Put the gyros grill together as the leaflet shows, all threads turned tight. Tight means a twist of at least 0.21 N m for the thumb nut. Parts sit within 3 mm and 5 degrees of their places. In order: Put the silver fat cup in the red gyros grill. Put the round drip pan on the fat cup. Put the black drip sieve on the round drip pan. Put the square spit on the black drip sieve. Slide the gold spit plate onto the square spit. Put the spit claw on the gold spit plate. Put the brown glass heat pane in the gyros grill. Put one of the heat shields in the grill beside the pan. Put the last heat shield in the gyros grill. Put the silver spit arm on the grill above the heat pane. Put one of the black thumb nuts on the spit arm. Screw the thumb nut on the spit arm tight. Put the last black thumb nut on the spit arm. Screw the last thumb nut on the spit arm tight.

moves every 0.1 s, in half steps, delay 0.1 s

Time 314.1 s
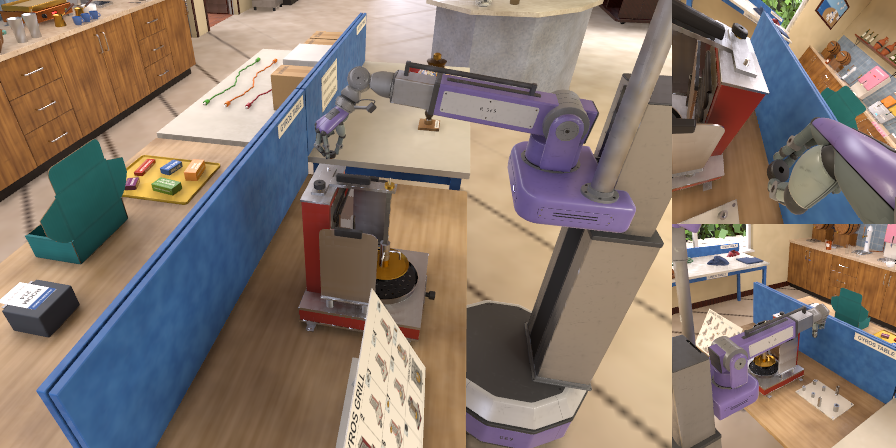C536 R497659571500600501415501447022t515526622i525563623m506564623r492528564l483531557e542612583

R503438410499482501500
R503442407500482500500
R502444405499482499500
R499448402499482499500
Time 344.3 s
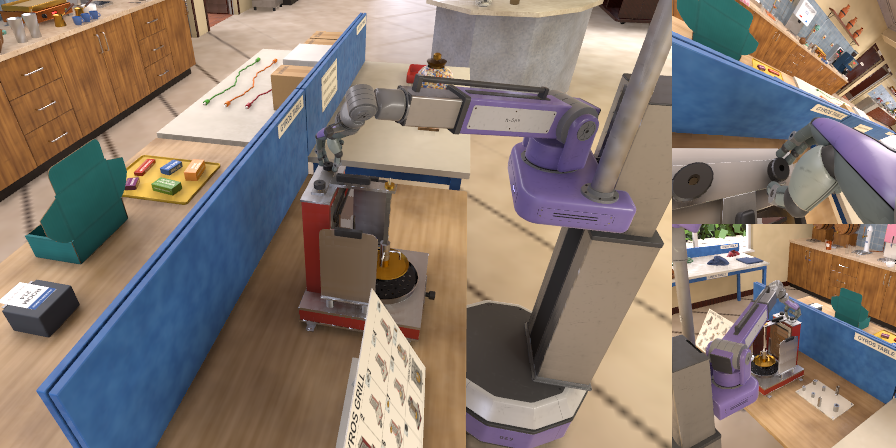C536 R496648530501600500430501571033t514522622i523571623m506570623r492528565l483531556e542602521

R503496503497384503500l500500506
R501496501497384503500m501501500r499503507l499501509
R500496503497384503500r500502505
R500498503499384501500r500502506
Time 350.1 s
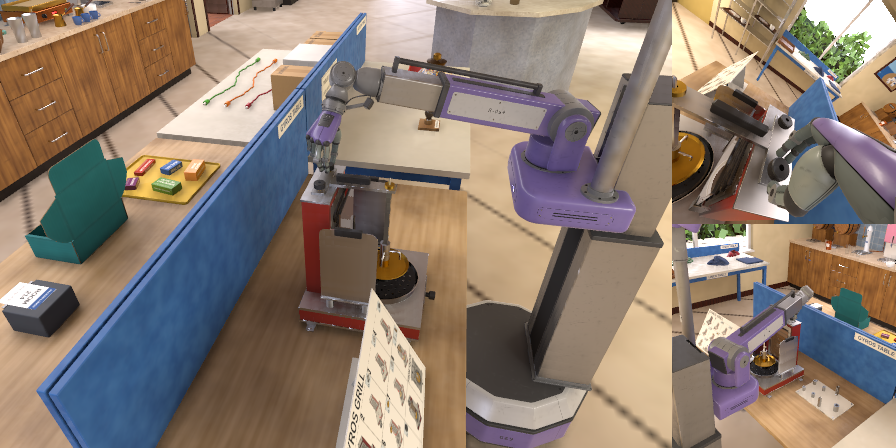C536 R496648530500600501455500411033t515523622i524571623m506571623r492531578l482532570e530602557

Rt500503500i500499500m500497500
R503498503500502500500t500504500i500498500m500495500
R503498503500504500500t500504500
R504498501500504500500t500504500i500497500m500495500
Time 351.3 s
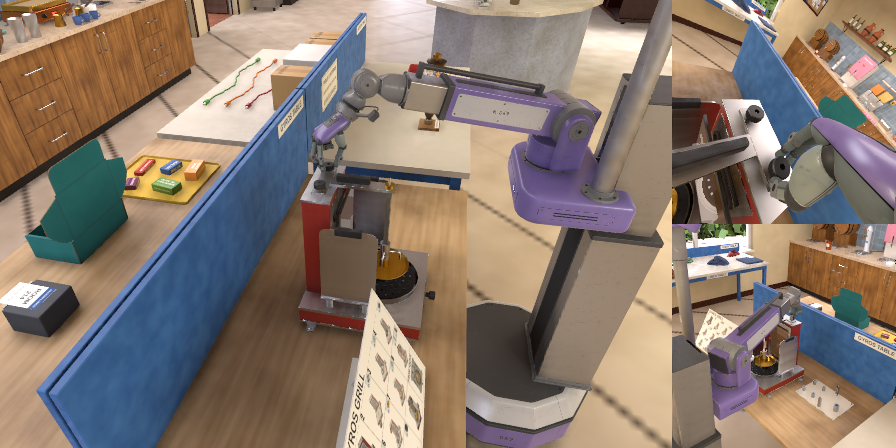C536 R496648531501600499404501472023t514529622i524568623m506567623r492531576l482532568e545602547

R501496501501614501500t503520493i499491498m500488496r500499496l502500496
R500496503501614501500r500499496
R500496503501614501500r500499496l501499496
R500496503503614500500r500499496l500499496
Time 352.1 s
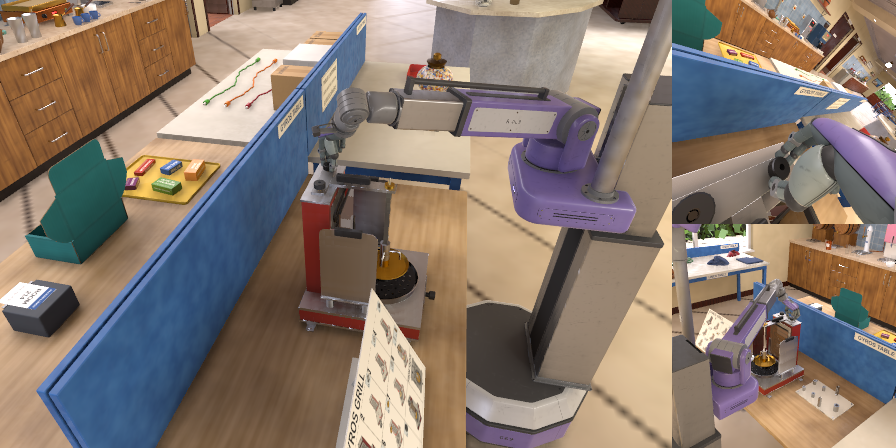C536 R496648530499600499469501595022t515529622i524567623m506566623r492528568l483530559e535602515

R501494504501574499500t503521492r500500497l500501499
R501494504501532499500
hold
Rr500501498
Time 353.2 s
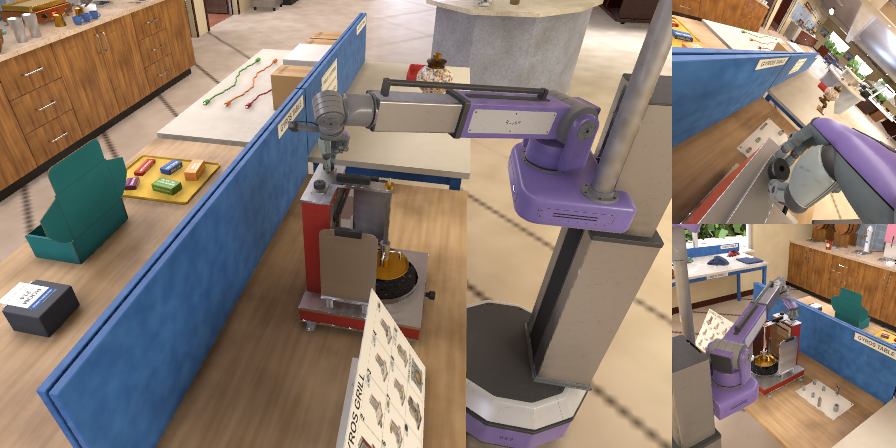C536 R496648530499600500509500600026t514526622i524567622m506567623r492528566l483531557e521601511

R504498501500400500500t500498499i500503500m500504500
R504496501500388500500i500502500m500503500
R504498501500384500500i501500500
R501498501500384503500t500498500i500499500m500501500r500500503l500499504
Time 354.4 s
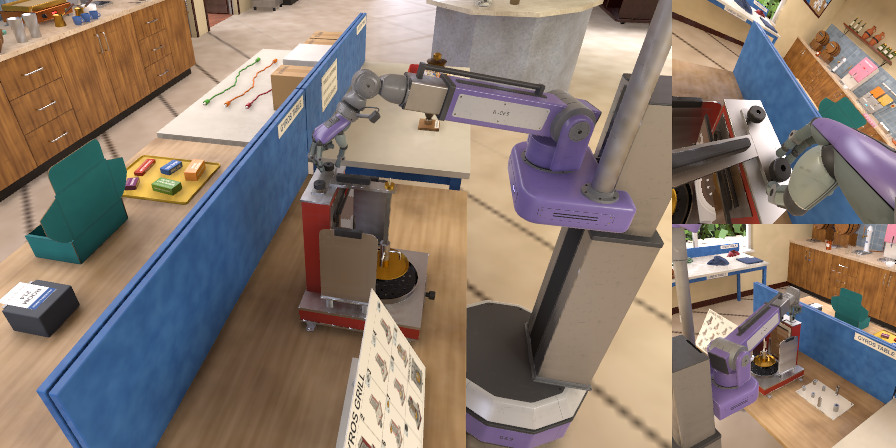C536 R496648530501600501412501452033t515523622i524571622m506571623r492530576l482531568e543602548

R501496501497406500500
R500498503497448500500
R503498503l500501501
Rl500501501
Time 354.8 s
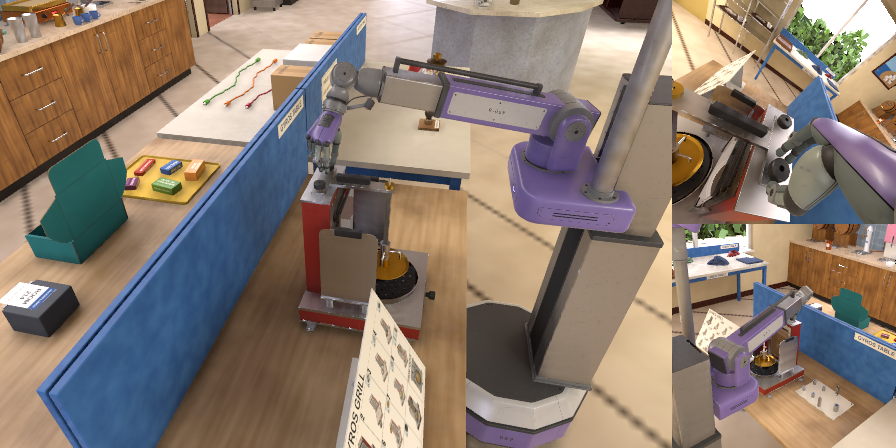C536 R496648530500600501455500411034t515523622i524572623m506571623r492531578l482531570e530602557

hold
Rt500503500i500494500m501499500
Rt500506500i500491500m501495500
R501498501500502500500i500491499
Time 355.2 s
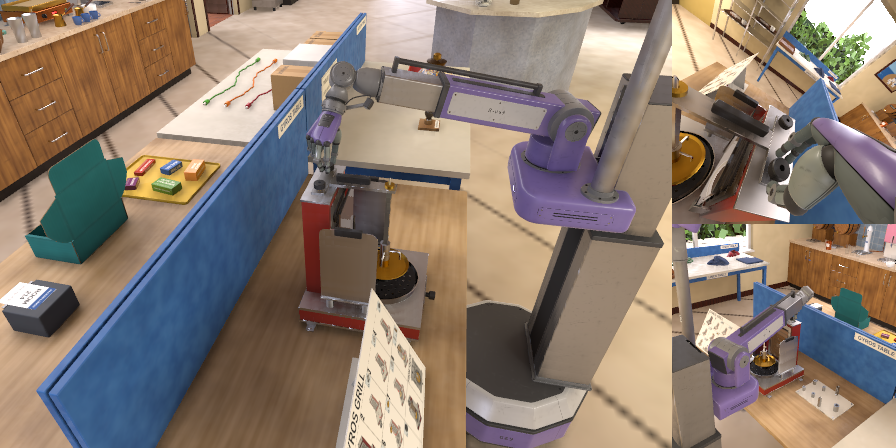C536 R496648530500600500456500410031t515524622i524569624m506571623r492531578l482532570e530602557

R501498501500504500500t500505500i500494499m500495500
R503498503500506500500t500500499i499497500m500495500
R503498503500508500500t500505498i499496499m500498499
R503498503500516500500t501513496i498492499m499495498r500499497l501500498
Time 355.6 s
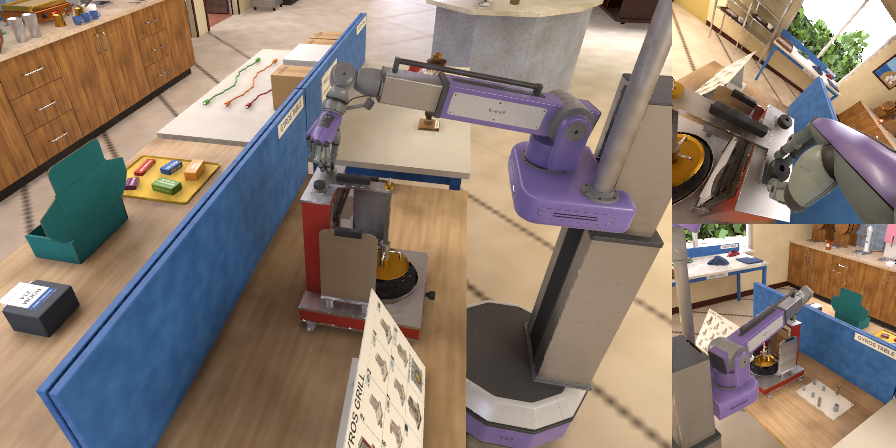C536 R496648530500600500453500412025t515526622i524566623m507567623r492531578l482532570e530602557

R503498503500550500500t502521493i498488497m499491496r500499496l502499496
R503498503500588500500t503519494r500499496
R503498503500608500500r500499496l502499496
R503498503501612501500t503520493i498487497m500490496r500499496l501499496
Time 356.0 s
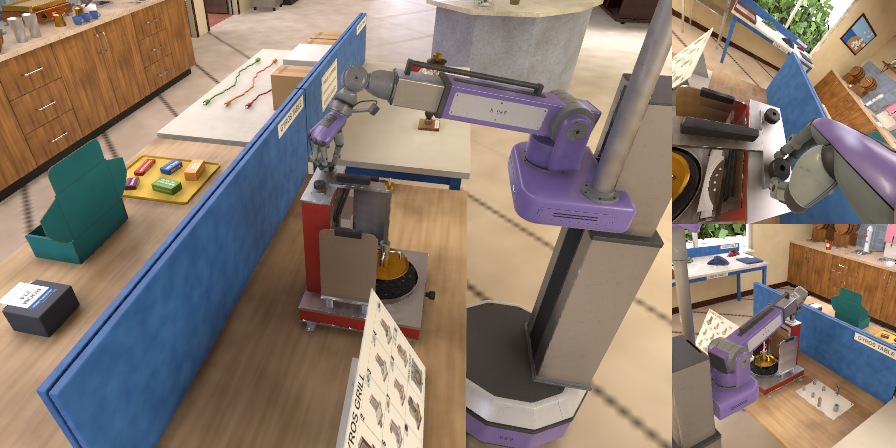C536 R496648530501600500421501438022t514528622i524565623m506566623r492530575l483531566e538602553

R503498503501612501500i498486497r500499496
R504498501501612501500r500499496l501499496
R501498501501614501500t503520493r500499496l501500496
R501498501501614501500
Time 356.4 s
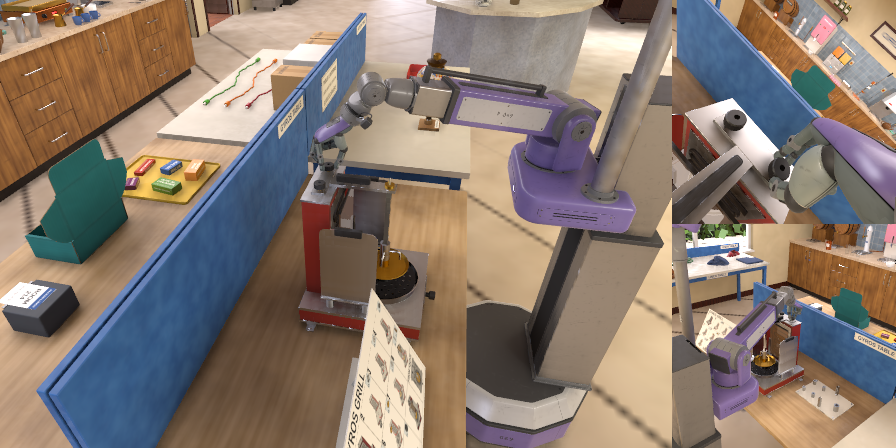C536 R496648530501600499401501510022t514529622i525565623m507566622r492529571l483530562e548603539

R503498503501614501500r500499496l500500498
R503498503501614499500t504521493i497488497r500499496l500500498
R503496503501614499500
R501496501501614499500
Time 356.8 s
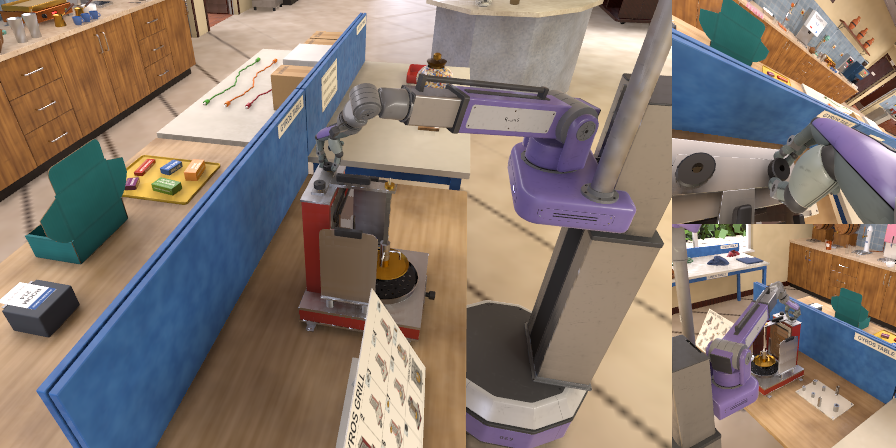C536 R496648530500600499437501577022t515528622i525565623m507566622r492528567l483530558e542602521

R501498501501614499500i497487497r500501498l500501499
R501498501501606499500
R501496501501568499500
R503496503500530500500m499491497r500501498
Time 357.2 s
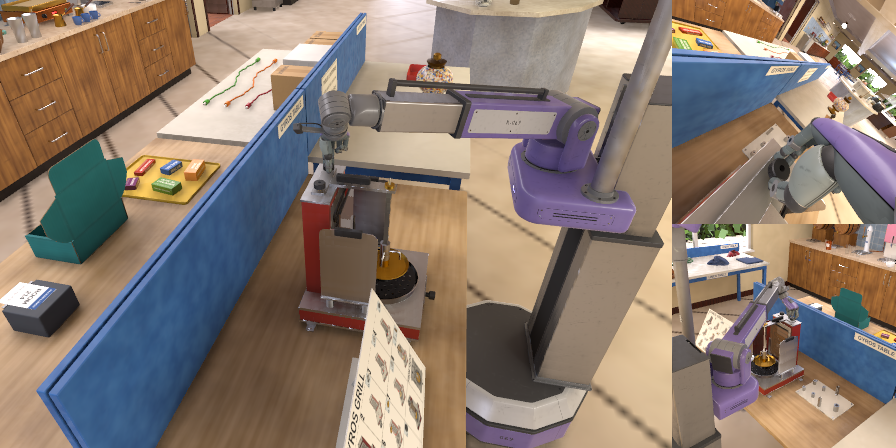C536 R496648530499600500505500600022t515528622i524564623m507565622r492528565l483531556e525602511

hold
R504496501499500499500t503515495i499491498m500494498r500500498
Rt503518494i499490498m500494498
Rt503520493i498489497m500493497
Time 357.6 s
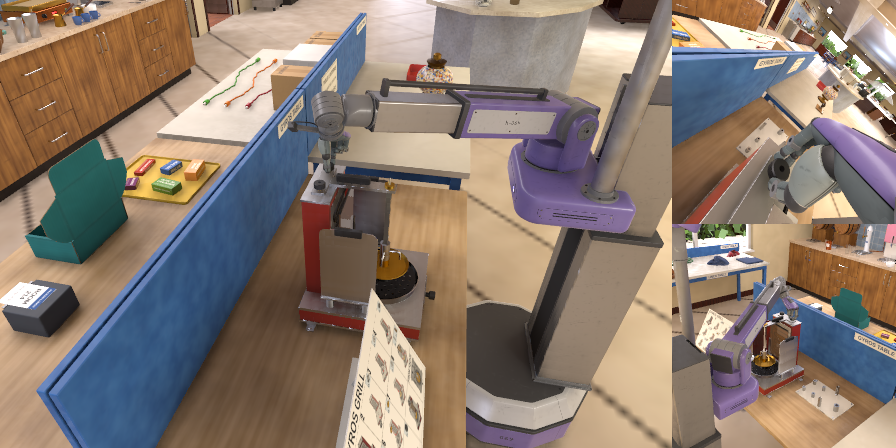C536 R496648530500600500512500599022t515528622i524565623m506565623r492529564l483531556e521602511

Rt501510497i499494499m500496499
R501498501500498500500t499500500i499500500m499500500r500500501
R503498503500496500500t500499500
R503498503500494500500t500499500i499500500m500501500
R501498501500472500500t500499500i500501500
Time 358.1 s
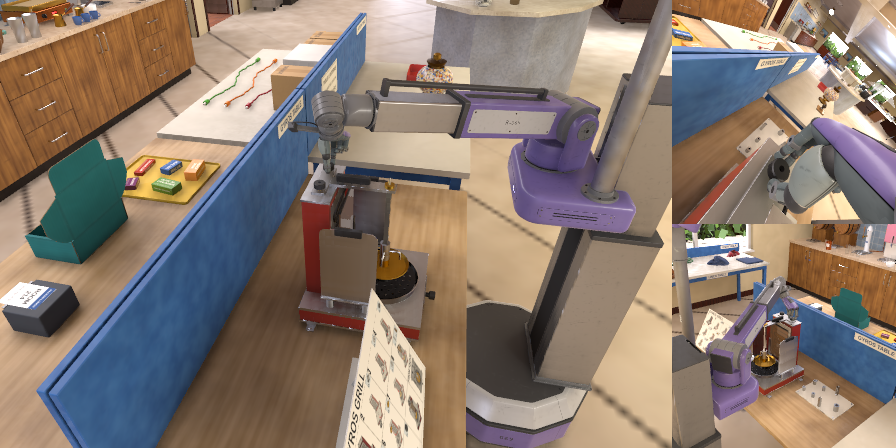C536 R496648531500600500510500600025t515526622i524566623m505566623r493529565l483531556e521602511

R501498501500432500500m500502500r500500499
R504498501499400501500t500496500i500506500m500505500r500501500
R504498501499386501500i500507500m500506500r500500504l500500502
R503498503500384503500t500497500i500505500m500504500r499501509l500500509
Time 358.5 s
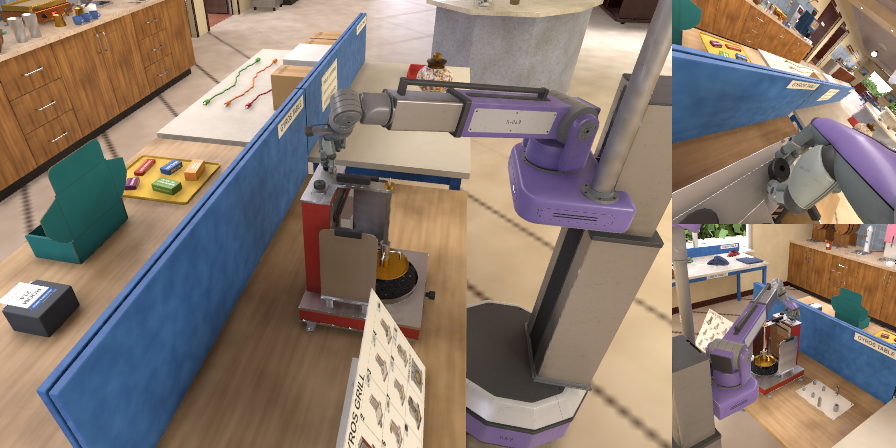C536 R496648530501600499462501593031t515523622i524569624m506570623r493529565l483531556e531602513

R503498503500384503500t500500499i500502499m500501500l499501511
R503498503499384501500t500501500i500499499r499502508
R501498501499384501500
R501496501499384501500t500501500r500501503l500501502
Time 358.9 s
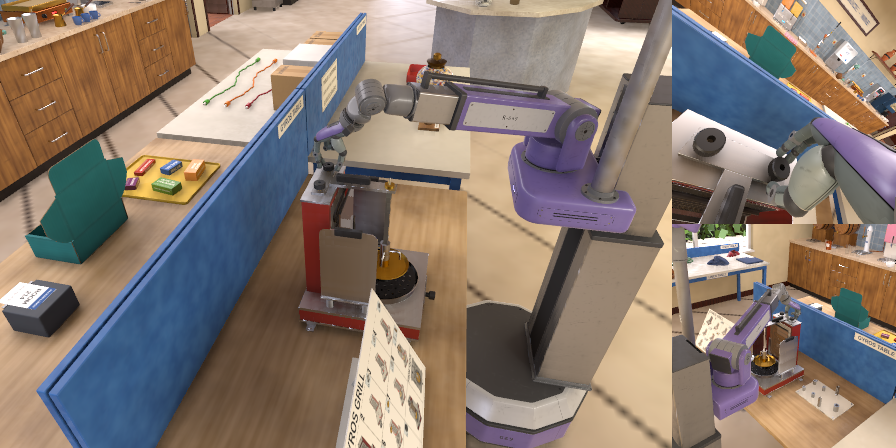C536 R496648530502600500408501538034t515522622i524572623m506572623r492530575l482532567e546602527

R503496503497384503500r500501502l500501502
R501496504497386503500l500500503
R501498504497386503500
R500496503497386500500
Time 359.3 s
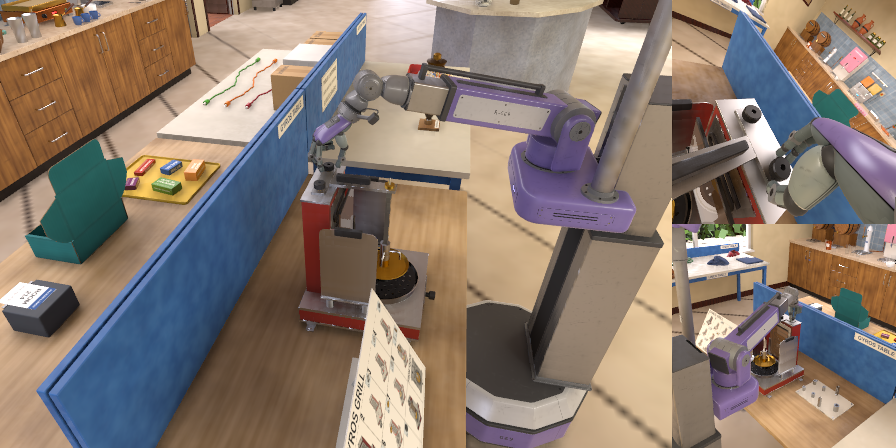C536 R496648530501600501408501462033t515523622i524572623m506572623r492532578l482532569e546603544

R500496503497384500500
R500496503497408500500
R500498503497448500500
hold
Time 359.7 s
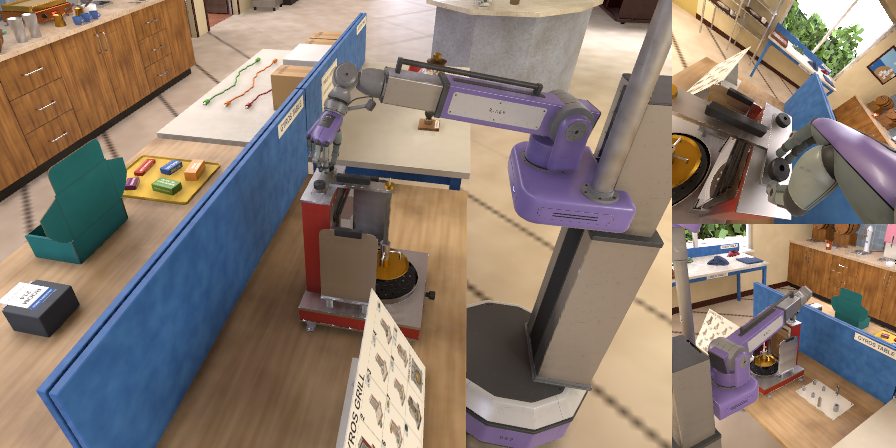C536 R496648530500600501453500412033t515523622i524571623m506572623r492532578l482532570e532602556

hold
hold
Rt500503500i500497500m500496500
R503498503500502500500t500505500i500496500m500495500
R503498503500504500500i500496500m500495500
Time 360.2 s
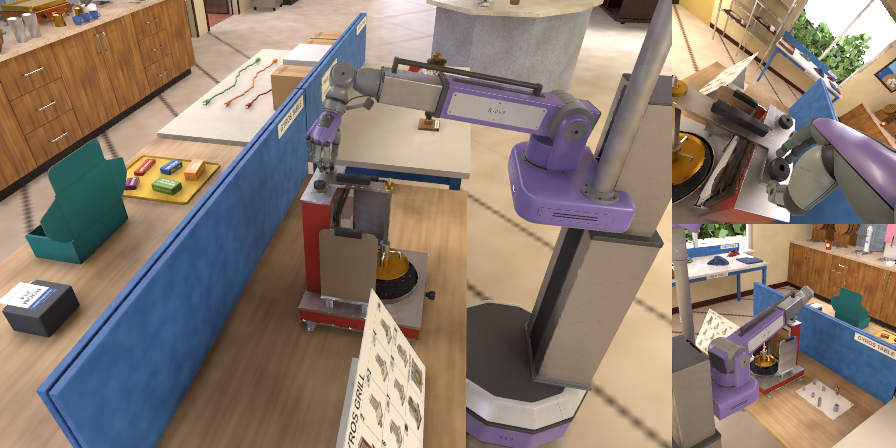C536 R496648530500600500455500411030t515525622i524570623m506570623r492532578l482532570e530602557

R501498501500506500500t500504500i500495500m501495500
R501498501500508500500t500501500i500495500m501500500
R501498501500516500500t500506498i499497499m500497498
R503498503500552500500t502519493i498492498m499491496r500499496l501500497
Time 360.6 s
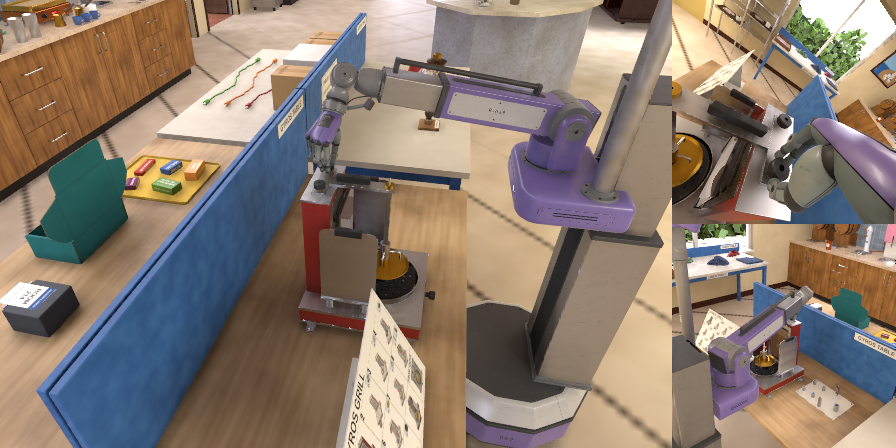C536 R496648530500600500451500413025t515527622i524567623m507567623r492532578l482532570e531602557

R503498503500590500500t504530487i498487496m499484494l502499496
R504498501500612500500t504531486i498485496m499484494r500499496
R503498500501614501500i498484495r500499496l502500496
R503496500501614501500r500499496l502500496
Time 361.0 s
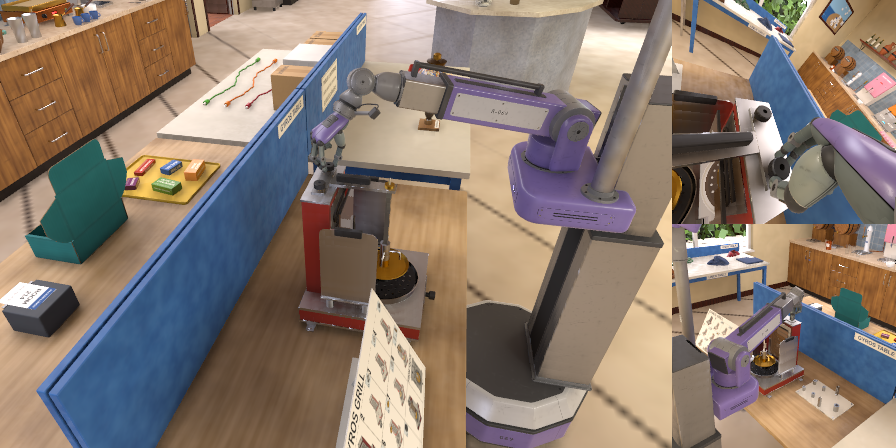C536 R496648531501600500410501456021t515529621i524566623m506566622r492531575l483531566e542603550

R503496500501616501500r500499496l501499496
R501498501501616501500i497484496r500499496l501499496
R501498501501616501500
R501496501501616501500r500499496l500500497
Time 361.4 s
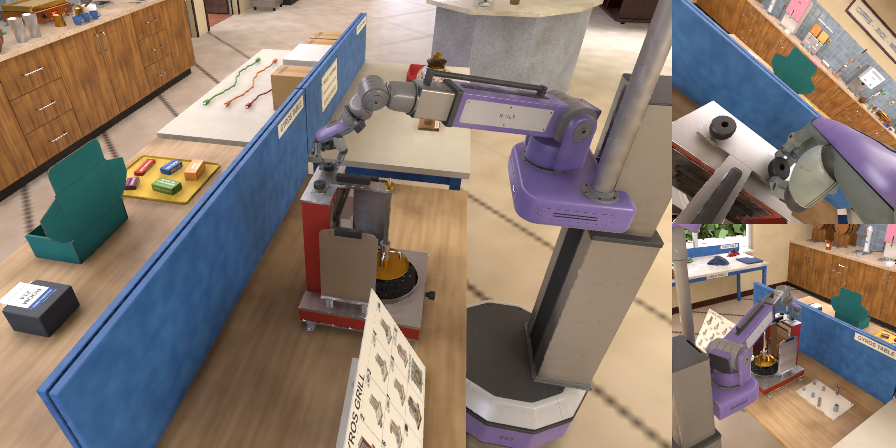C536 R496648530500600499405501532021t514530621i524566623m505565622r492529570l484530561e548603533

R500496503501616499500t505530486r500499496
R500498503501618499500
R500496503501610499500r500500496l500501498
R500496503501574499500
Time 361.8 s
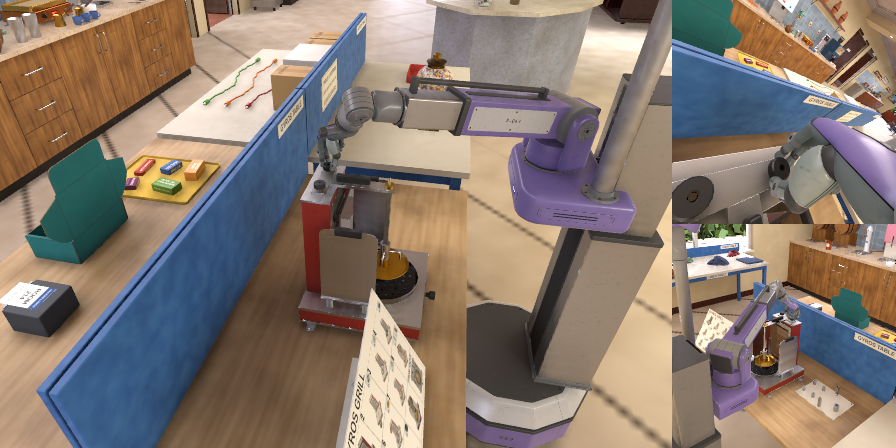C536 R496648530499600499457500590021t515529621i524566623m505565622r492528567l483530558e538602517

hold
Rr500500497
hold
hold
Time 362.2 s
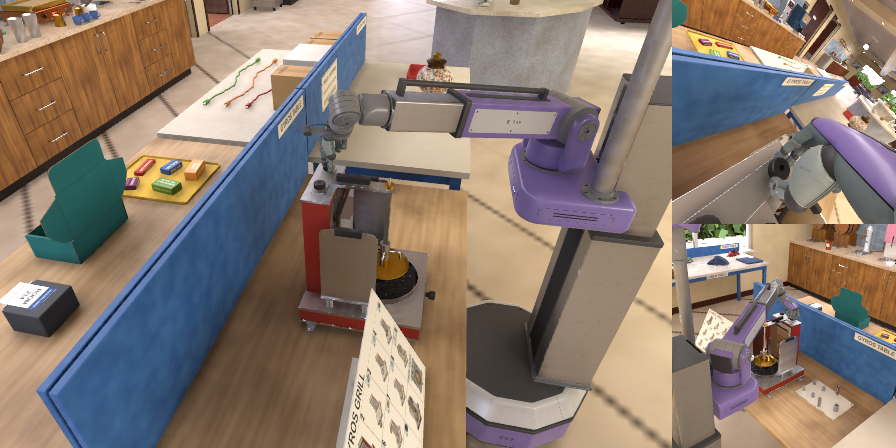C536 R496648530499600500478500598021t514529621i524566623m505565622r492529564l483531557e530602512

hold
R501496504501512499500
R501496504500524500500
R501496504499530499500
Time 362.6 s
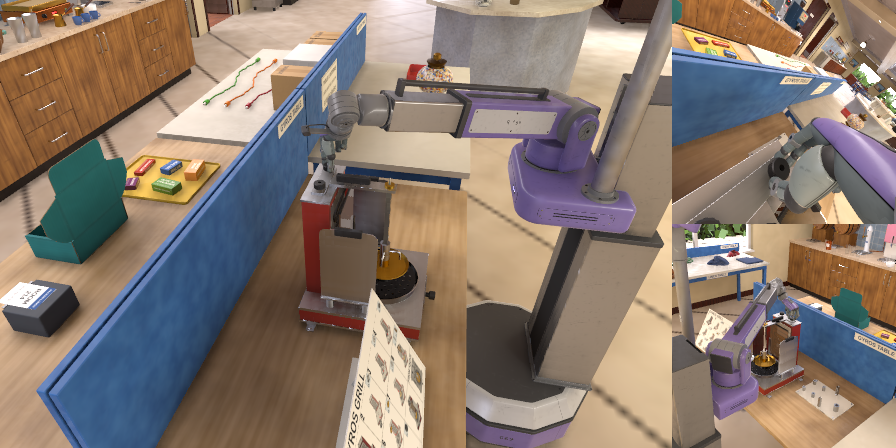C536 R496648530499600500483500598021t515529621i524565623m505565622r492529564l483531556e530602512

R501496504499530499500
R501496504500532497500
R501496504501530499500
R501496504501518499500
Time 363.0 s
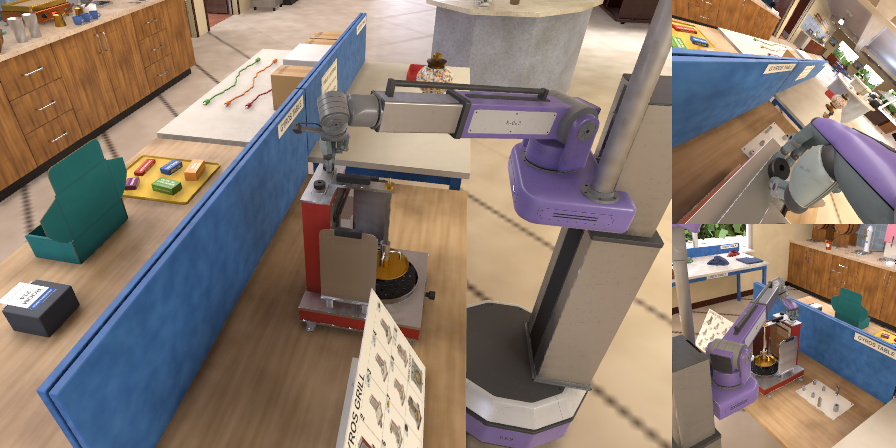C536 R496648530499600500504500600021t515529622i524565623m505565622r492529564l483531556e524602511

R501496504499508499500
R503496503499502499500
hold
hold
Rt503517494i499492498m500493497r500500499
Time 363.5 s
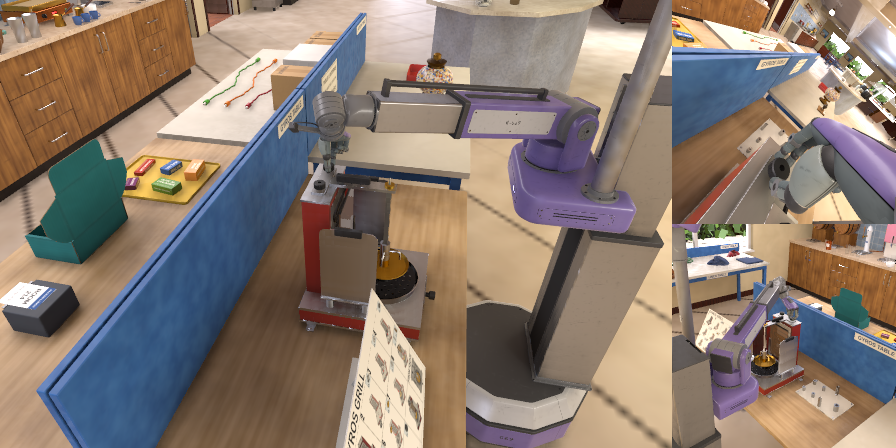C536 R496648530499600500509500600021t514529621i524565623m505565622r492529564l483531556e522602510

R501498504499498499500t500499500i500499500m500499500r500501500
R501498504499496499500i500501500m500501500r499500500
R503498503500486500500r500500499
R503498500500456500500t500501500i500502500m500502500r500500499
R503498500500422500500t500501500i500502500
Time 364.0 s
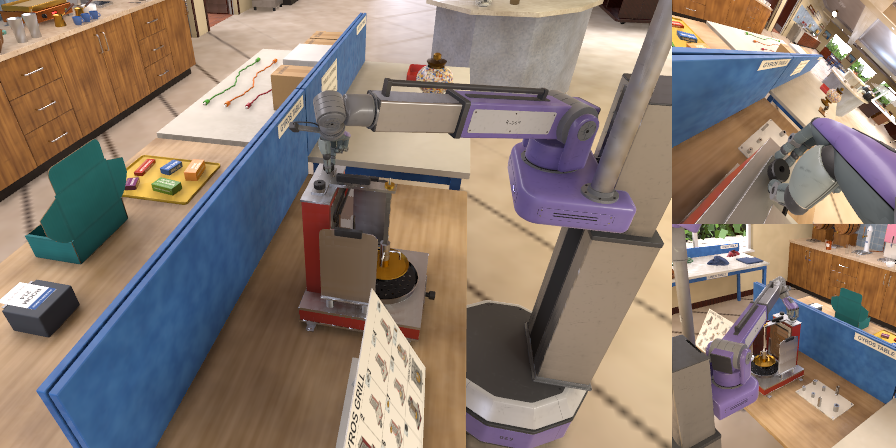C536 R496648531499600500506500600025t514526622i524566623m505566623r492529564l483531556e522602511

R503498503500402500500t500496499i500505500m500505500r500500501l500500501
R503496503500396500500t500496499m500505500r500500503l500500502
R503496503500394500500t501497500m501504500r499501510l500500505
R503498500499394501500l500500507
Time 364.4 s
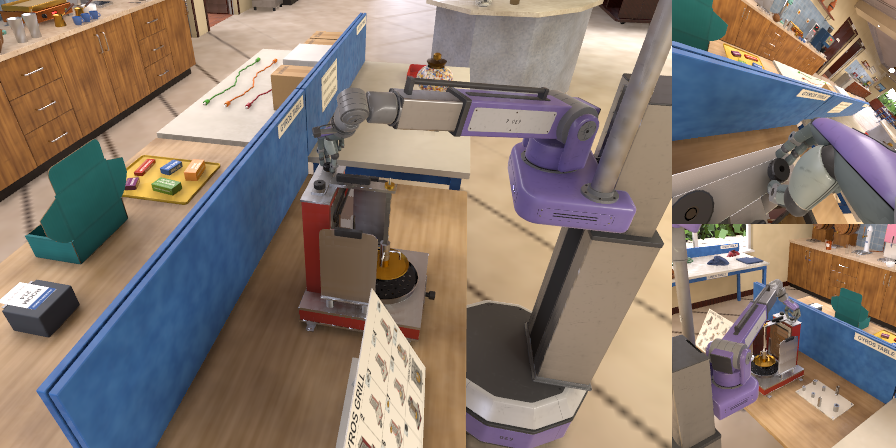C536 R496648531501600499449501586032t514523621i524571623m505570623r492529565l483531557e537602517

R504500501500396503500t501501501r499502509l500500510
R503498503500396503500r500502505l499501509
R503498503499396501500t500501500
R500496503499396501500r500501502
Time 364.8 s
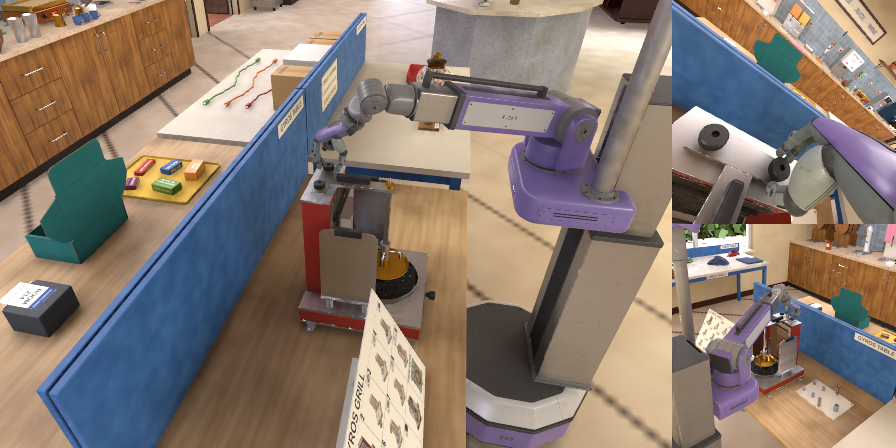C536 R496648530501600500405501532034t515523622i524572623m506572623r491531576l482531567e548603531

R501496501499396501500l500501502
R501496501499402501500
R500496503497434500500
R500498503497470500500
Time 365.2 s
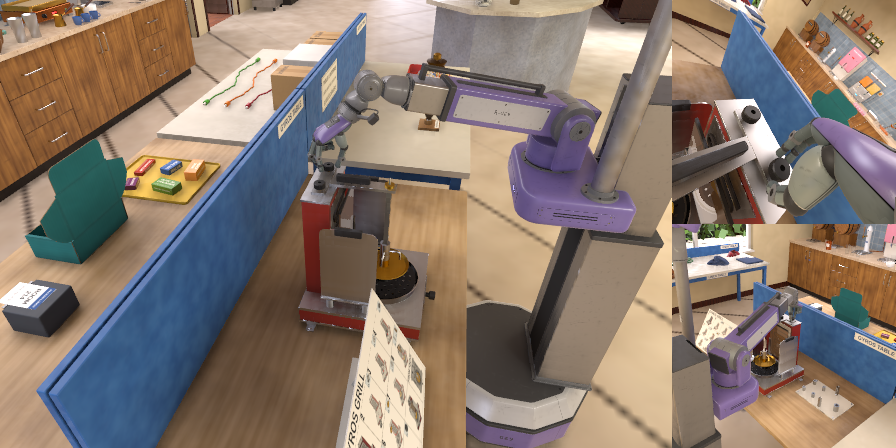C536 R496648530500600501407501464034t515523622i524572623m506572623r492532578l482532570e545603546

hold
hold
hold
R503498503500502500500t500503500i500497500m500497500
Rt500505500i500496500m500496500
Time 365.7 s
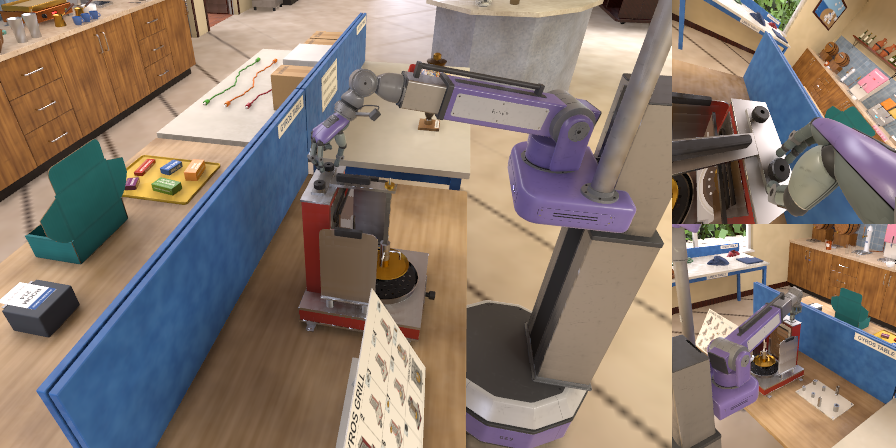C536 R496648530500600500412500452034t515523622i524572623m506572623r492532578l482532570e543603549

R503498503500502500500i500496500m500496500
R501498501500502500500t500504500i500495500m500496500
R501498501500504500500t500499500i500495500m500496500
R501498501500506500500i499500500m500495500
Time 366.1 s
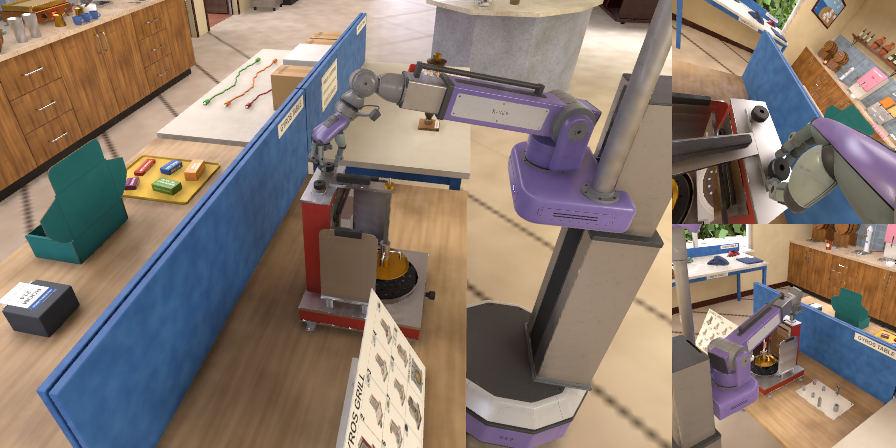C536 R496648530500600500412501453026t515527622i524568623m506568623r492532578l482532570e544603548

R503498503499514501500t500507498i499497499m500498499r500499499
R503498503499524501500t502520494i498490498m500492497r500499496l501499497
R503498503500530500500t503525491i499487497m500489495
R501496501500530500500t503523492r500499496l502499496
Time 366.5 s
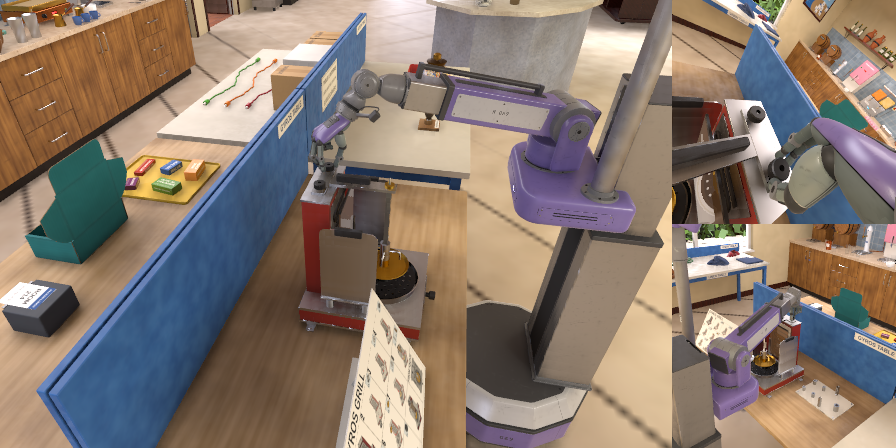C536 R496648530500600500408500462023t515528622i524566623m506566623r492531578l482532570e545603547

R501496501500530500500t504523492i498487497m499487495r500499496l502500496
R501496501500528500500t504524491r500499496l502500496
R503498503500520500500t505524491r500499496l501499496
Rr500499496l501499496
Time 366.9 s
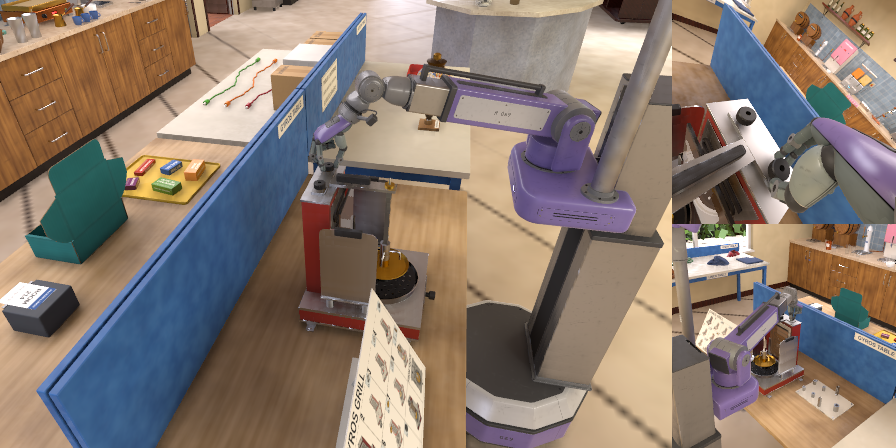C536 R496648530501600500402500481022t513528622i524565623m506566623r492530573l483531564e547603543

Rt506526490i498487497r500499496l500499496
Rt506528488i498484496m499485494r500499496
Rt507531486i497483495m499484493r500499496l500500498
R501498501500506500500t507532486i497482495m499483493r500500496l500501498
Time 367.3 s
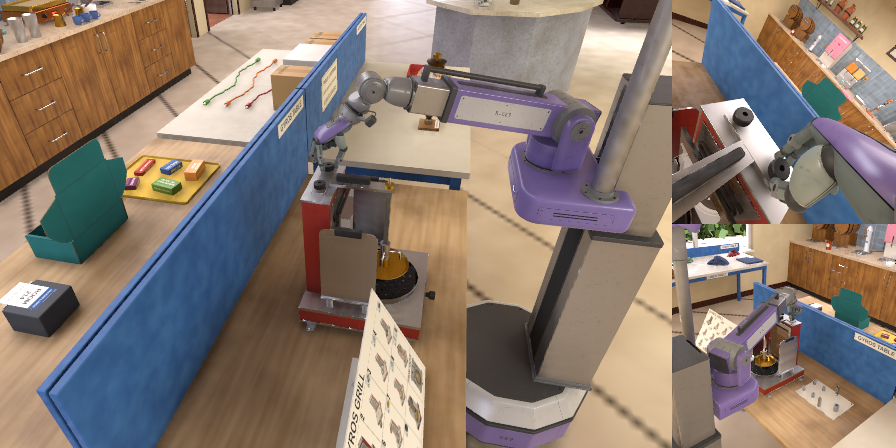C536 R496648530500600499401500485022t514529622i524565623m506566623r492529569l483530559e548603542

R501498501500518500500r500500496
R503498503500526500500m500484493
R503498503501530501500
R503498503501532501500t507532485r500500497l501500500
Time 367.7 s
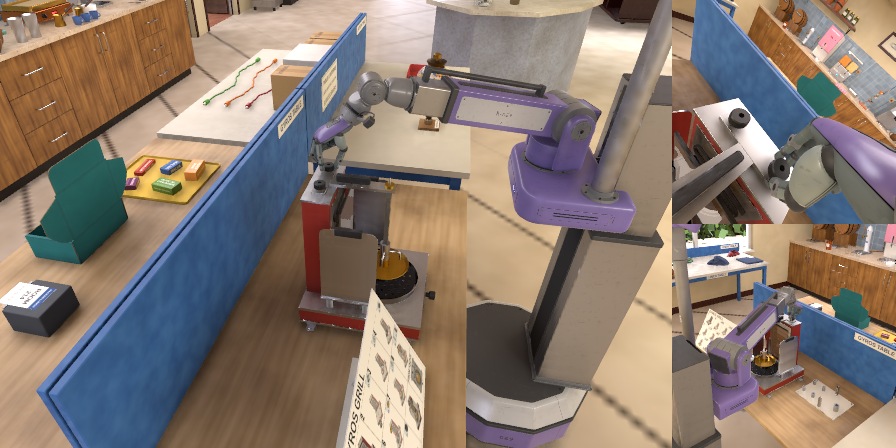C536 R496648530500600499400500495021t514529622i524565623m505565623r492528565l483531557e548603540

R501498501500532500500
R501498501500524500500
R503498503500514500500
hold
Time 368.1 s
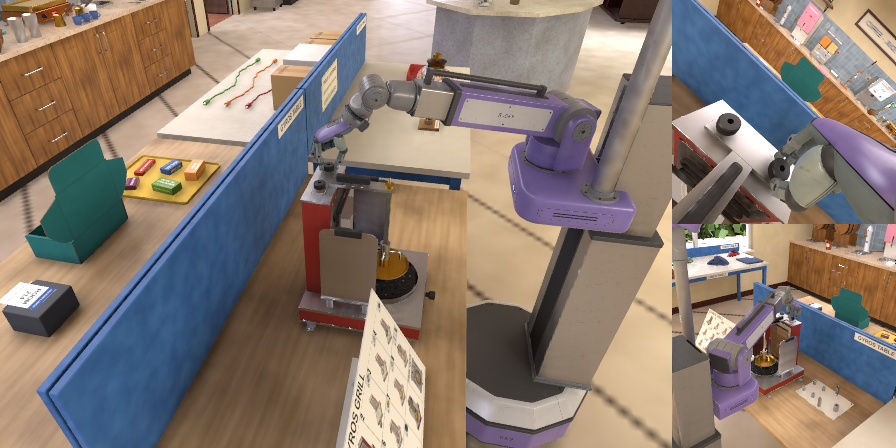C536 R496648530500600499401500514021t513529622i524565623m506566623r492528564l483531556e549603535

hold
R501498504500512500500
R501498504500524500500
R503498503500530500500
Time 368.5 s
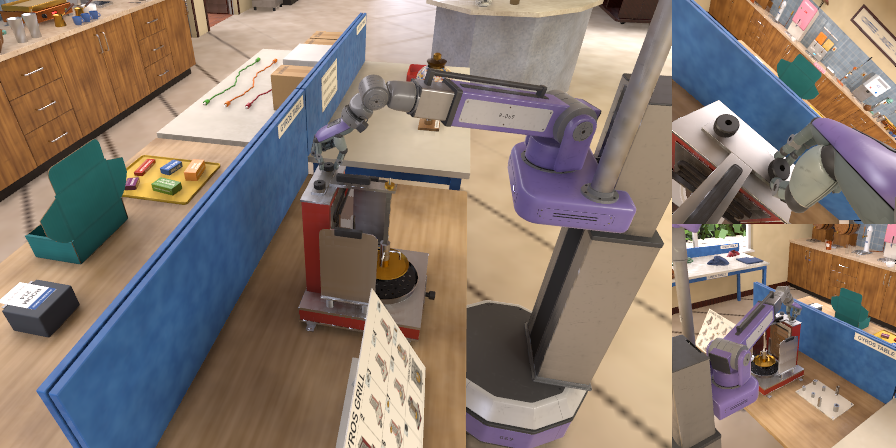C536 R496648530500600499402500518021t513529622i524565623m506566623r492528564l483531556e549603534

R501498501501530499500t510532485i497482494
R500498503501532499500
R501498504500530500500
R503498503500520500500t513532485
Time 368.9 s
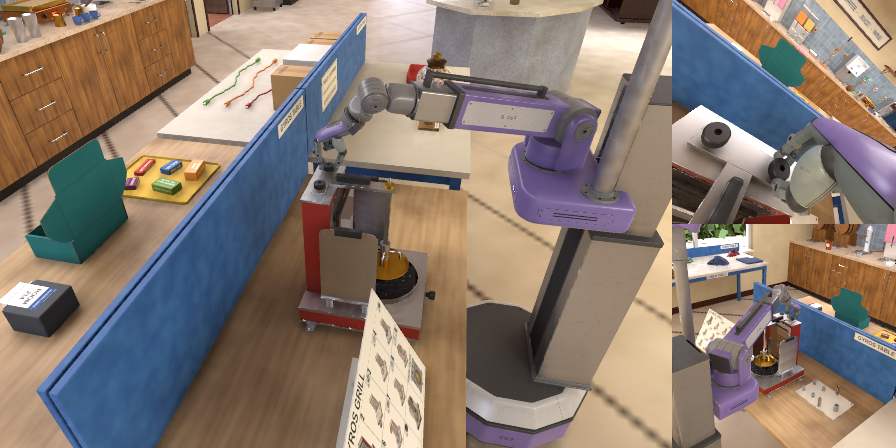C536 R496648530500600500408500538020t511529622i525564623m506565623r492528564l483531556e547603529

hold
hold
R501496504500512500500
R501498504500524500500t515532484
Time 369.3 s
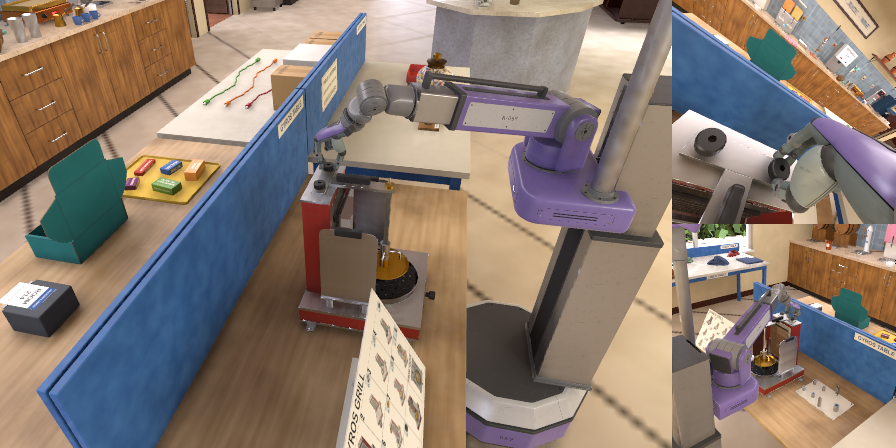C536 R496648530500600500411500546020t511530622i526564623m506566623r492528564l483531556e547603527

R503498503500532500500
R503498503500532500500
R500498503500532500500t515532484i495482494
R500496503500530500500
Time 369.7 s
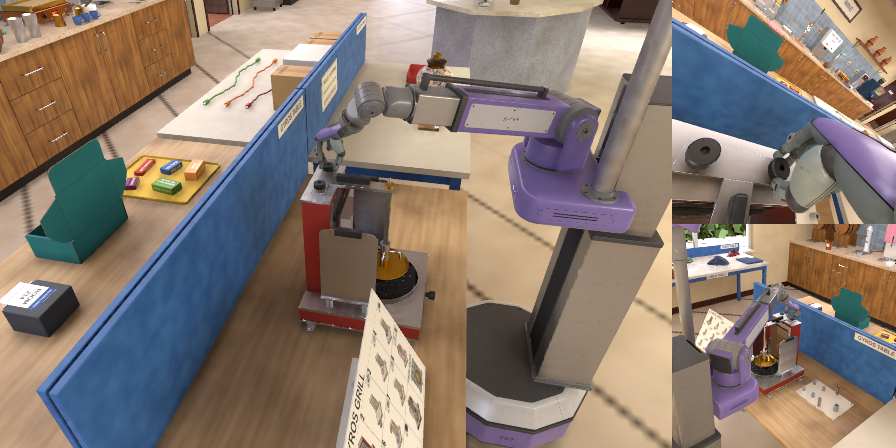C536 R496648530500600500420500560020t511530621i526564623m506565623r492528564l483531556e545603524

R500496503500522500500
Rt517533484i495482494
R503498503
Rt519533483
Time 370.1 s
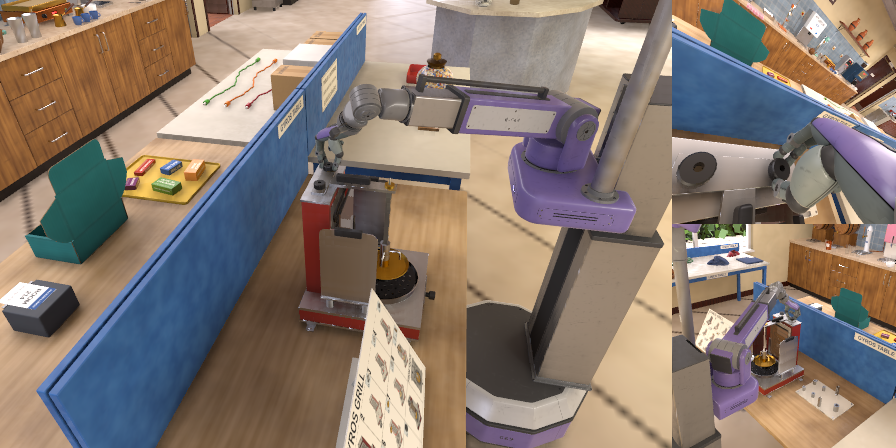C536 R496648530500600500429500571020t510529621i526563623m506565623r492528564l483531556e542602521

hold
R503496503500508500500
R503498503500518500500
R501498504500526500500t519533483i494481494
